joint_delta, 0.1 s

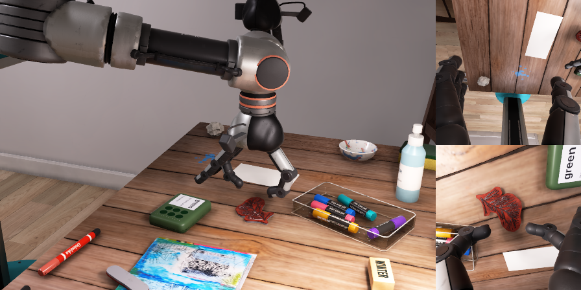R joints 87 10 -104 37 -80 79 38, 720 -126 783, 0 0 -100, -98 21 0, 47, tips 0 -34 130, 23 99 132, 0 31 131, -23 99 132. L joints 89 18 -76 60 -98 102 -49, 658 109 937, 0 0 -100, 0 -100 0, 126, tips 0 76 145, 23 -74 147, 0 -74 147, -23 -74 147. Torso joints 586. Camera 933 -915 1193, -31 88 -37, 94 34 1

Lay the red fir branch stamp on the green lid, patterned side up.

R489499498496496490500501t500500498i500504496m500501501r500504496
